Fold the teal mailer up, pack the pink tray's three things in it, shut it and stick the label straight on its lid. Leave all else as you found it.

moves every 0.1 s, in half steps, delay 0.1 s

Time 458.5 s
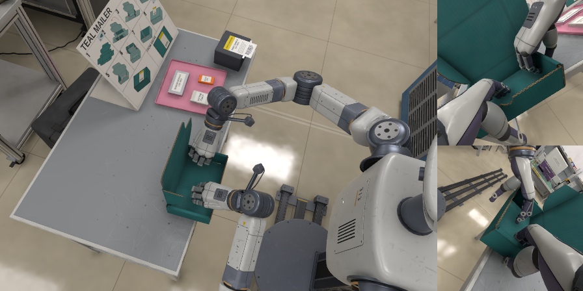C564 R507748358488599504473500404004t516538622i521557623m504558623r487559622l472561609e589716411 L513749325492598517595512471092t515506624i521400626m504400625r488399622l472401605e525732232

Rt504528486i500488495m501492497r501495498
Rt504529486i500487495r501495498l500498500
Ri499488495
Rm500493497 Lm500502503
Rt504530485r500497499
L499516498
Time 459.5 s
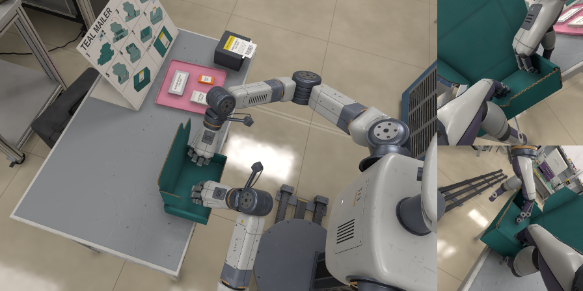C564 R505747358488599503473500404003t517539623i520558624m504557624r488556621l472557609e588715411 L513747327497599517595508470091t515506624i521400626m504402628r488399622l472401605e524731234

R450500515t503527487i500485494 L485492567518506486500m500499498
R437502520500504500500 L480498580520508485500m500498498
R429500522500504500500 L475500584521508487500
R439500519500504500500 L477500575518506490500m500499499e502496540
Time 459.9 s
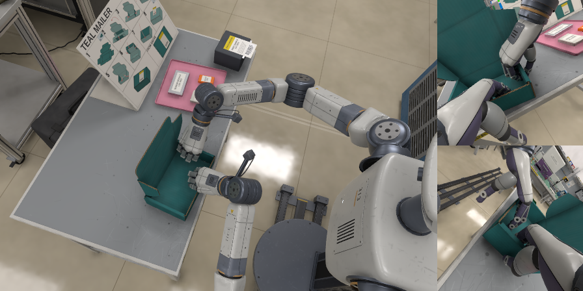C564 R494747361488599503471500404003t517539623i520558624m504557624r487556621l473556608e579714406 L510746342508595529594502466092t515506624i521400626m504400626r488399622l472401605e525732242

R455500512 L485502561
R475500506501502502500 L493504544504502498500
R488500503 L502508530l500498499
L503510518
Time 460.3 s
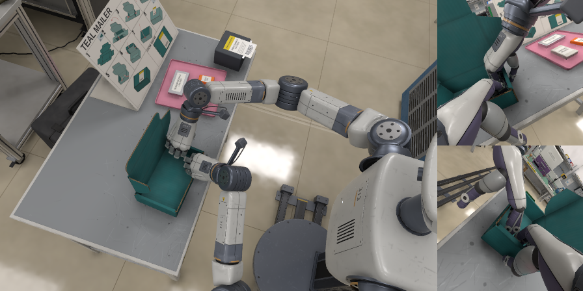C564 R487747363488599504470500405003t516538623i520557624m504557623r487556621l473556608e575713403 L507746351511594532594502465092t515506624i520399626m504400625r488399622l472401605e525731248

hold
Rt502529486i500487495m500493497r501498500 Lr499501500
Li503500499
Li504501499
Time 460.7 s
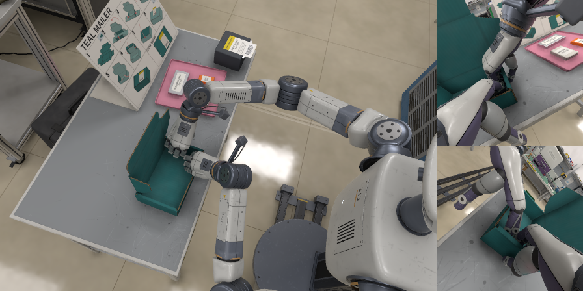C564 R487747364488599504470500405004t516538623i520557624m504557624r488556621l473556608e575713403 L507746352509594533594503465092t515506624i518399625m504400625r488399621l472399604e526731249

Rt502522490i500490496m500494497r500498499
R498496496t500508497i500497498m500498499r500499500 L504504498499508498500
R497492497t500499500i500501500m500501500r500501500l500501500 L502504495499512498500i505501501r499501500
R497478497500500500500t500497500i500504500m500504500r500504500l500504500 L500504496501512497500
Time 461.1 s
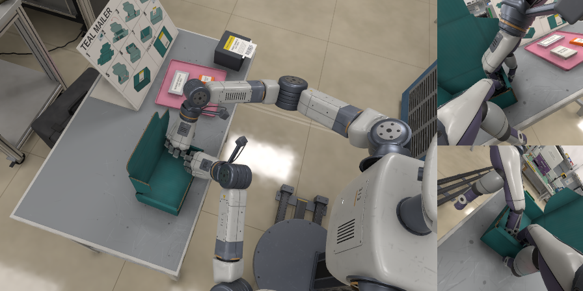C564 R487747364488599504470500405006t516536624i520557624m504557624r488556621l473556608e575713403 L508747352510594532593503462092t515506624i519398624m504400625r488399621l472399604e525731248

R498460496t500496499i500506500m500506500r500506500l500506500 L501504497i505503502
R499448498t499490500i500510501m500510501r500512500l499512501
R500448500t499490500m500508501l500510501 Li504503501
R504452509493502499500t499491500i501506501m500506501l500509500 Lr498500501
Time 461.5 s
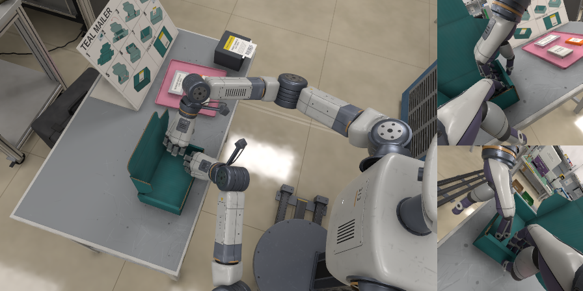C564 R487738363488599504470500405025t515526624i520566625m504566624r488567621l472567609e573709403 L508747351512594532592502460092t515506624i523400626m504400625r488400621l472399604e525731247

R508458518484502498500t500497501l500504500
R515468531475504498500t500501501e522494521 Li500501500r497500501
R519478533471504499500e529504522 Lr497501501
R513488525478504500500t500502500 Li499500500
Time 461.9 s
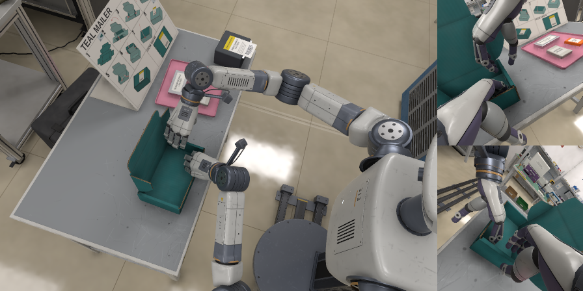C564 R489731368489599490468487406030t515523625i521569625m504569625r488569621l472572609e576708407 L508747352512594533591503460091t515506624i523401625m504400625r488399622l472399604e525731247

hold
hold
Li500499500
Li500499500r498502500
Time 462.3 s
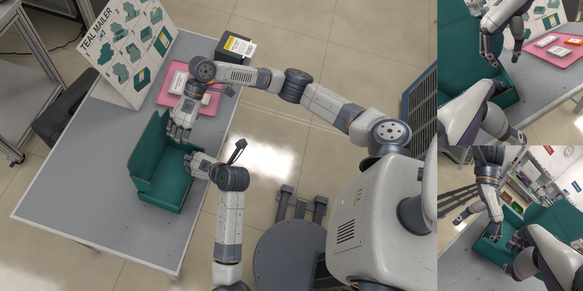C564 R490730368488598486467482407029t515524625i521569625m504569625r488569621l472572609e578709407 L508747351512594533591503459091t515506624i522400626m504400625r487398622l472399604e525731247

hold
R500500500 Li500499500
R504498498
Li500499500r499503500
R502500499499500498500
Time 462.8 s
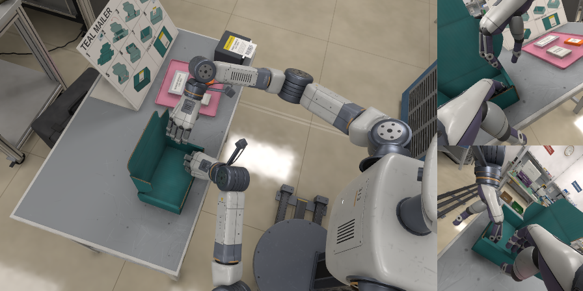C564 R490730368488598486467483407029t515524625i521569625m504569625r488569621l472572609e578709408 L508747352512594533591503459092t515506624i521400626m504400625r487398621l472399604e525731247

hold
hold
R503510503500498500500 Lr500502501
R506520508500494500500
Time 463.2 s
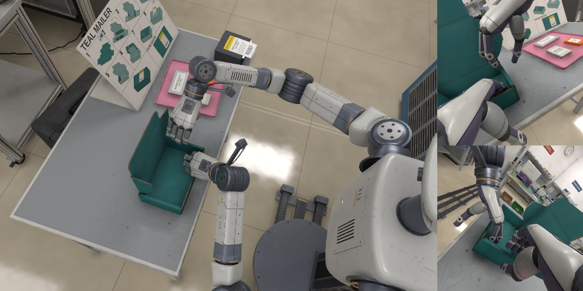C564 R491730368489598485467483407029t515524625i521569625m504569625r488569621l472572609e578709407 L508747352512594533591503459092t515506624i521400626m504400625r487399621l472399604e525731247

R506526508
R502522504
R500514500
Rm500501501 L499504498
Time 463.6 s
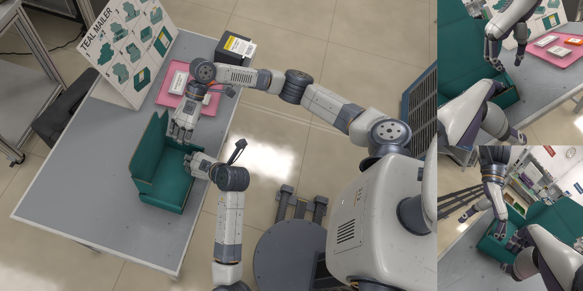C564 R491733369489598485469482407029t515524625i521569625m504569624r488569621l472572609e579710407 L508747351512594532591503460092t515506624i521399626m504400625r487399621l472399604e525731247

R499514503i500501501
Lr499503501
Rm501501502
R498518501
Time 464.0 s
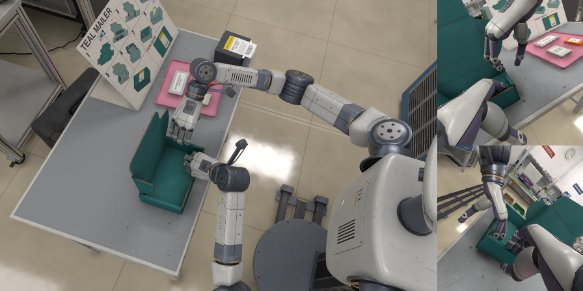C564 R492733369489598484470481407030t515524625i521569625m504569625r488569621l472572609e579710407 L508747351512594532591503459092t515506624i521399626m504400625r488398622l472399604e525731247

R498524501
R500532500m500501501 L500502500499498498500
R501538502 L503500501499494498500
R499544503m500502502 L503500501499494498500
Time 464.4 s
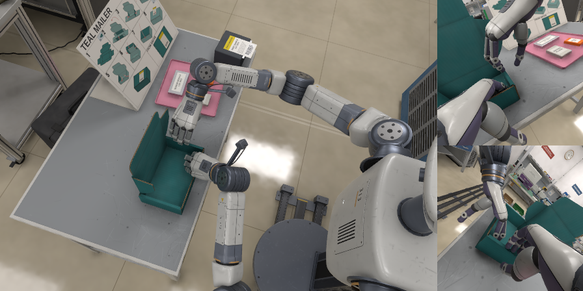C564 R491733369487598484470480407029t515524625i521569625m504569624r488569621l472572609e579711407 L508746351512594532592502460092t515506624i521399626m504400625r487399622l472399604e525731247

R499548503i499502501 L501500502
R500550504 Lr500499500
R500550504 Lr501498499l500501500
Rm501503504
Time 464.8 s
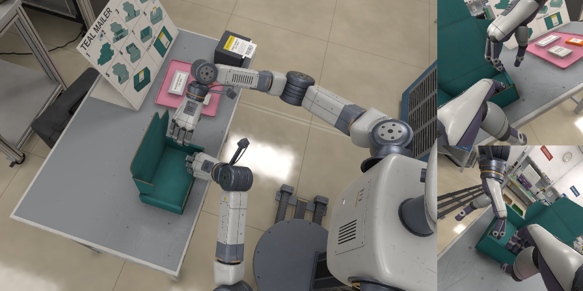C564 R491734369486597482470479407029t515524625i521569625m504569623r488569621l472572609e579712407 L509746351511594533592502462092t515506624i521399626m504400625r487401622l472399604e525731248

hold
Ri500502500m501503505
Ll499498499
hold
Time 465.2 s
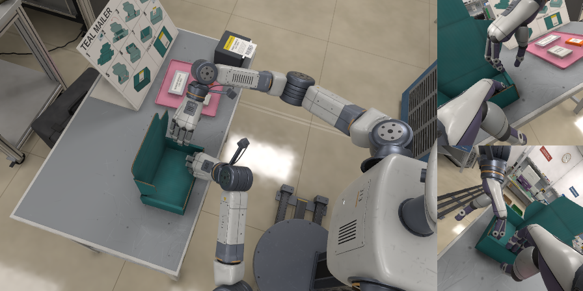C564 R491734369486597482470478407030t515524625i521569625m504570624r488569621l472572609e579712407 L509746351511594533592502462092t515506624i521399626m504400625r488399621l473403606e525731248

Ll499497499
Rm500502506
L493506503l499496498
L489508505l500498499
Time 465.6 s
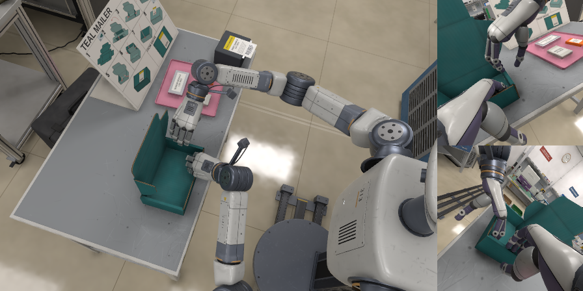C564 R491733369485597482470478407030t515524625i521570625m504569624r488569621l472572609e579712407 L509746351511594533593502462092t515506624i521399626m504400625r488399621l472400605e525731248

Ri501501501m500503506 L488510503
L491508504
Rm500504506
hold
hold
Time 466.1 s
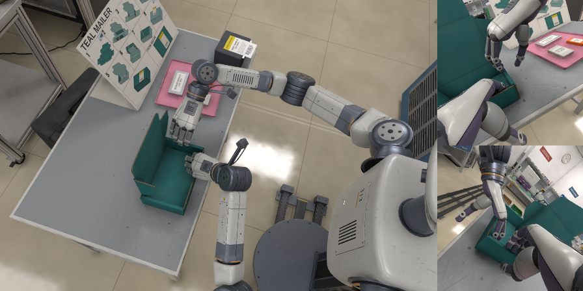C564 R491733369485597482470478407030t515524625i521570626m504569625r488569621l472572609e579712407 L508747351511594533593502462092t515506624i521399626m504400625r488399621l472399604e526731248

R502532504509496490500t500495500i500506500m500511506r500505500l500505500 L485488489498496501500t500494500i500504500m500505500r500506500l500504502
R503510503509494490500i500507499m500512505 L474468474494496502500
R506494504507494491500i499505499m501512504 L465440458491506508500t500494500i500504499m500505500r500505500e468458475
R509480507504494494500i500500499m501511503r500502500 L466422451487520514500t500497500i500503499m500504500r500503500l500503501e458440468
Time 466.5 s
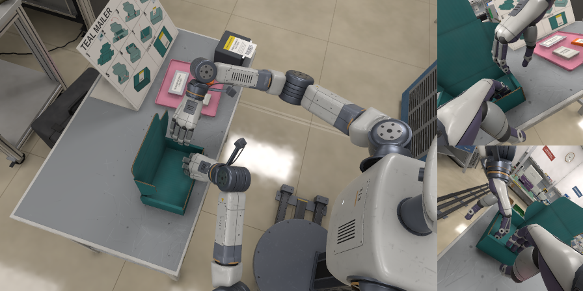C564 R492733370489598484472481406041t515520625i521576625m504577629r488574621l472576609e578710407 L504741347509595529592503462081t515500624i521404626m504405625r488405621l472403606e522728245

R516468517500502496500i500498500m500503500 L472426455485528517500i500501500m500501500l500503501
R520466526496510495500m500496497 L478446468485530517500i500503500m500502500
R514480527489520489500m499494497 L481472482488532518500l501502501
R505492522484526487500m500495497 L483488490490534517500l501502501
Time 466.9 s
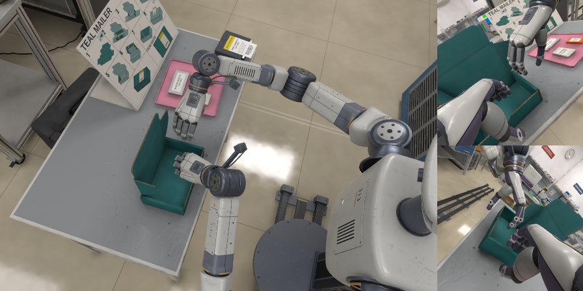C564 R495727373492598482466480408041t515519625i521574625m504577627r488575621l472576609e581708410 L499729339502598519582510444077t515499624i521407625m504407625r488407621l472406607e516718239

R500496515481530486500 L483496490491536519500l500501500
R501496513481532486500 L485498491493536518500l500499500
R501496513481532486500 L488498492493534518500
R502498514481532486500 L488498492492534517500
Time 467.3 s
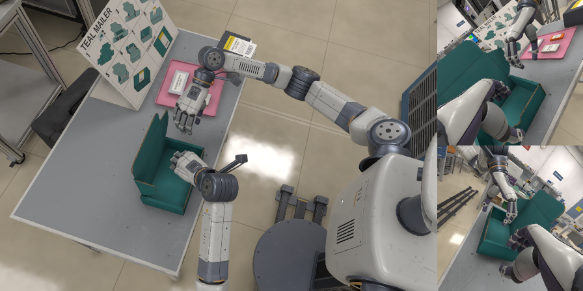C564 R495726376496595470445473421040t515519625i521574625m504574626r488575621l472576609e585710412 L496728337493599514564515425076t515499624i521408625m504408625r488407621l472406607e515715234

R502498514481532486500e528502514 L486498493490534517500
R501498513481532486500 L486498493493536518500
R501496513481532486500 L486498493493536518500
R501498513481532486500 L487498490493536518500
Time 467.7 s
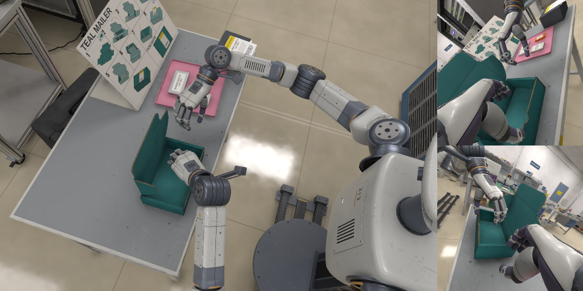C564 R496725378497591459427470439040t515519625i521574625m504574626r488575621l472576609e591711414 L493728336484598511542517411076t515499624i521408625m504408625r488407621l473406607e514711230

R502496514481532486500 L485498491491534519500
R504498514481530486500 L485498491491534519500
R504496514481530486500 L488498492492536517500
R501498513481532486500 L487498490492536517500
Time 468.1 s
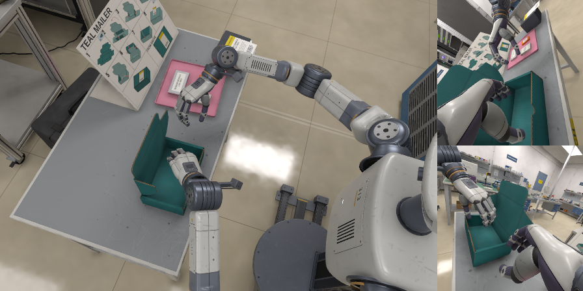C564 R496724380496585448413471460040t515519625i521574625m504574626r488575621l472576609e597712416 L490727334474596510517515403076t515499624i521408625m504408625r488407621l473406607e513708227

R499496513481532486500 L485498491493536518500
R497498512481532486500 L485498491491536519500
R488498512481530486500 L485498491491534519500
R479500511481530486500 L485502491492534517500
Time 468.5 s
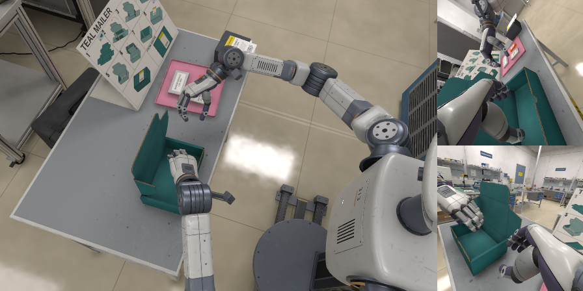C564 R495723383491578438404476484040t515519625i521574625m504574626r488575621l472576609e601712418 L487726332465593512491509401076t515499624i521408625m504408625r488407621l473406607e512705225

R465502510481532486500 L482516493494530516500
R456502510481532486500 L477536497495524513500
R452504510481532486500e479494496 L473568503497514508500
R450504510481530486500 L470590506499506503500
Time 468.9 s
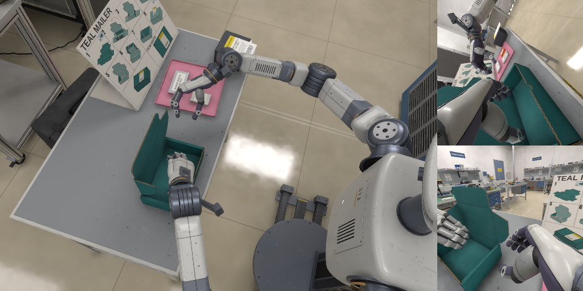C564 R487723384484571431401485508040t515519625i521574625m504574626r488575621l472576609e599712417 L482733332459590515474504404076t515499624i521408625m504408625r488407621l473406607e513707225

R448502511481530486500 L480590504
R441500514484528487500 L488572503
R426500516491518493500 L496552502e507516501
R418496517 L500538500
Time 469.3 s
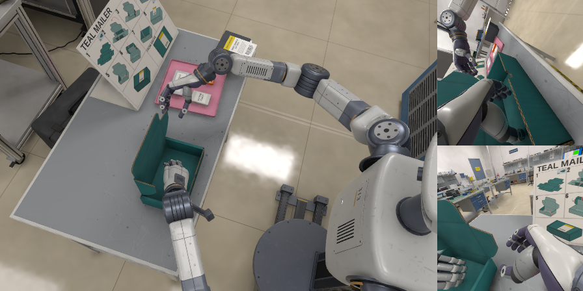C564 R475723387477564427404495526040t515519625i521574625m504574626r488575621l472576609e590711414 L479747333459590515473504404077t514500624i521408625m504408625r488407621l473406607e515713226

R430498504 L499526498
R449502487 Lt502498501
R469504468 Lt504498501
R482504458 Lt504497501
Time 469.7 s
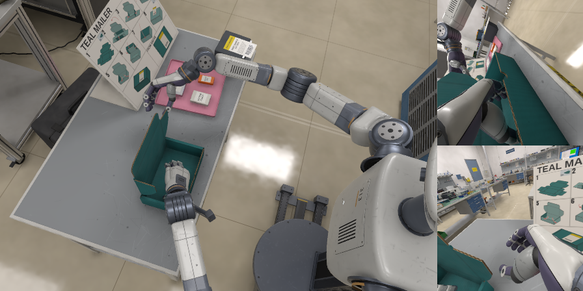C564 R464722385477564427404495527040t515519625i521574625m504574626r488575621l472576609e579710408 L480748333458589515473504404078t512500624i520408625m504408625r488407621l473406607e515713225

R490504467 Lt505497501i502499501
hold
Lt506496501
Lt506496501
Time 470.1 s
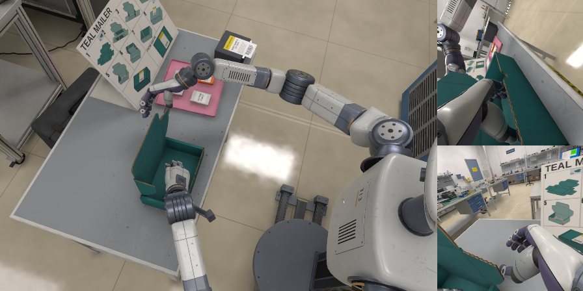C564 R464722381476565427404495527040t515519625i521574625m504574626r488575621l472576609e579710407 L480748333458589516473504404077t513500624i520408626m504408625r488407621l473406607e515713225

Lt507496501i502499500
hold
Lt508496501i503499500
R493506503499500498500
Lt508495501i503499500
R493504503 Lt507496500i502499500l500499500
Lt503495501i500501500m500501500l500501500
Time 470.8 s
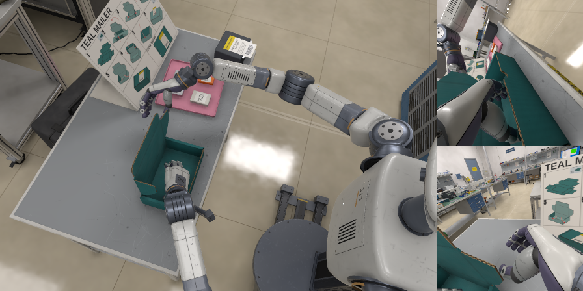C564 R463723381477564427404495527040t515519625i521574625m504574626r488575621l472576609e578710407 L480747332457589516473504404077t514499624i521408626m504408625r488407621l472405607e515713225

Lt502491501i500504500m500503500l500501500
Lt502492501m500502500
R500504500501500502500 Lt503493500i501503500
R517504493502500510500 Lt503495500i501502500m500499500
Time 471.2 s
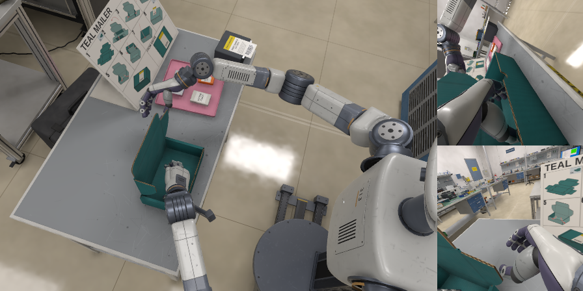C564 R463722381476564427404495527040t515519625i521574625m504574626r488575621l472576609e579710407 L480748333458589515473504404076t512500624i520408625m504410625r488407621l473410609e515713225

R533504486505500517500
R546506480506500524500e570526531 Lt503496501i501501501
R550508474506500525500 Lm500499500
R546512465504500520500 Lt503497501
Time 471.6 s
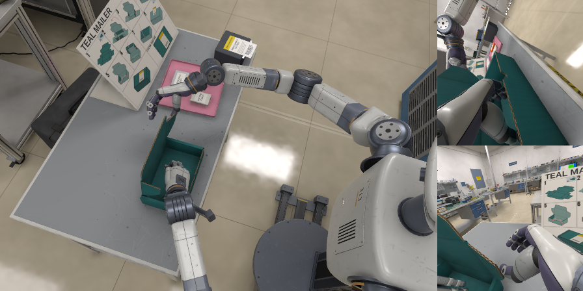C564 R472722377467563430406479526038t515521624i521574625m504574626r488575621l472576609e591715413 L480748333458589516473504404077t512500624i520408625m504409625r488407621l473410609e515713225

R535512459t500497500
R514510457496500491500
R495508457494500475500t501493500
R476502458491498469500t502491501
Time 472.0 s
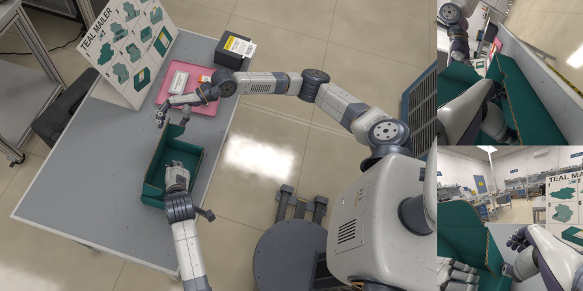C564 R476723369468563430405482527036t513523624i521574625m504574626r488575621l472576609e594715414 L480748333458589516473505404077t512501624i520409626m504408625r488407621l473410609e515713225

R464502461490498467500t502492501 Lt503496501
R456502469491500469500t503495501
R459502476494500475500 Lt503495501
R472502486t504500500 Lt503494501i501501500
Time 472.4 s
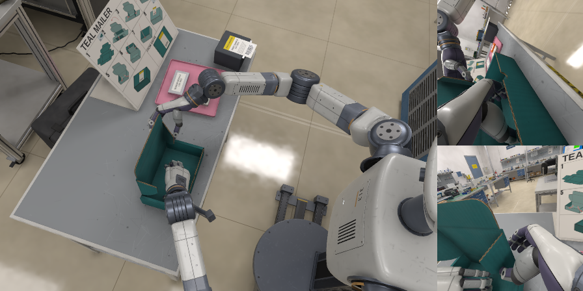C564 R471723363481564426404502527044t513515624i521574625m504574626r488575621l472576609e582712409 L480748333458589516473505404077t512500624i520409626m504408625r488407621l473410609e515713225

Rt504501500 Lt503493501i501502500m500501500
R494504501499502498500t504503500
hold
Rt503504500 Lt503495501i502501500
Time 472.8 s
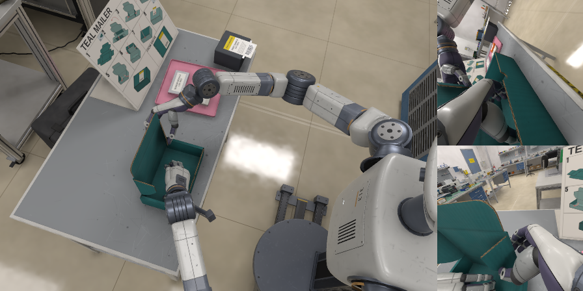C564 R470723362482564425404504527044t515515624i521574625m504574626r488575621l472576609e580711408 L480748333458589516473504404076t512500624i519408625m504409625r488407621l473410609e515713225

Rt503501500i500499500m500498500r500499500l500499500 Lm500499500
R497504499502500504500t501501500i500495500m500494500r500495500l500495500 Lt503496500
R505504496503500512500 Li501500500
R508504494505500517500t500501500i500495500m500494500r500495500l500495500 Lt503497500
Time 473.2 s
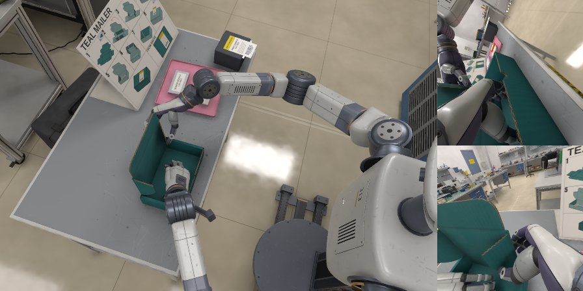C564 R470723362480564426404501527039t515516624i521570625m504570626r488571621l472572609e582712409 L480748333458589516473504404077t512500624i519408625m504408625r488407621l473410609e515713225

R509506492506500519500i500495500m500494500r500495500l500495500
R505506491505500517500i500495500m500494500l500495500
R502506488504500516500i500495500m500494500r500495500l500495500
R498506490502500510500i500495500m500494500r500495500l500495500
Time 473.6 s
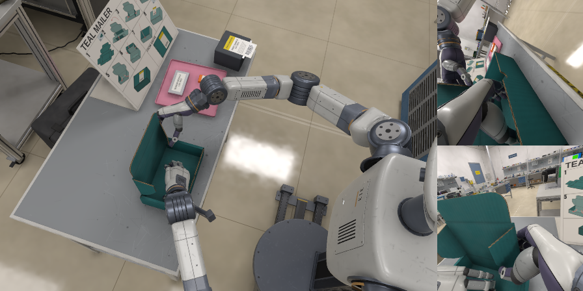C564 R472723360472564429404488526033t514516624i521565625m504563626r488566621l472567609e586715410 L480748332458589515473504404077t512500624i519408625m504408625r488407621l473409609e515713225

Rt501503500i500499500m500499499r500494500l500494500
Rt502518497i499494498m500497498r500494500l500495500
R496504500500500500500t503531493i499488496m500494497
Rt504537488i499483493m500490496
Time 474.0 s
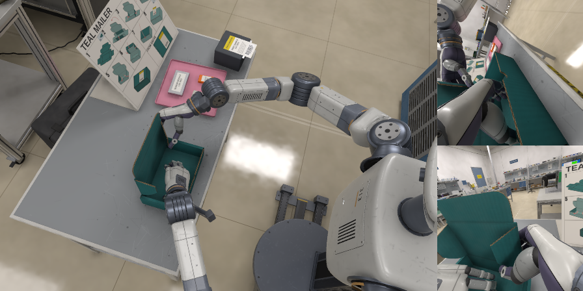C564 R472723359471564429405485526017t515528623i521561625m504560625r488559622l472560609e587716410 L480748332458589515473504404077t512500624i519408625m504408625r488407621l473409609e515713225

Rt502524491i500484493m500490495
Rt501516494i499482494m501487496r500494500l500494500
Rt500507498i499487496m501490497
Rt500510497i500486495m500490497r500495500 Lt503498501
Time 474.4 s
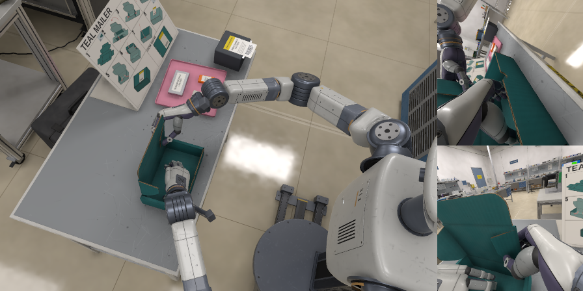C564 R472723359470564429405485526002t516538621i519555624m505554624r487555622l472556609e587716410 L480748332458589515473504404077t512500624i519408625m504408625r488407621l473409609e515713225

Rt501515494i501485493m500489495r501496498
Rt501519492i500484492m500489494r501495498
R499504503498500496500t500514495i499489495m501492496r500496499
R499504507497500488500t500504499i499497499m500498499r500499500
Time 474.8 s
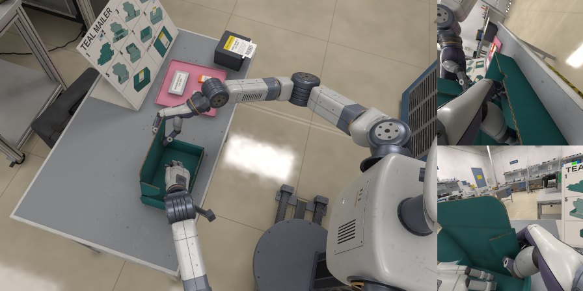C564 R472723359470564429405485526002t516537622i523553624m503553624r488553622l472554609e587716410 L480748333458589515473504404077t511500624i519408625m504408625r488407621l473409609e515713225

R497502514494500481500t500499500i499502500m500502500r500502500l500502500
R500502526494500481500t500497500i500504500m500504500r500504500l500504500
R505504537496500484500t500495500i500507500m500506500r500506499l500506500
R507504547497502488500t499483501i500517501m500519500r499524500l499516501e511480515
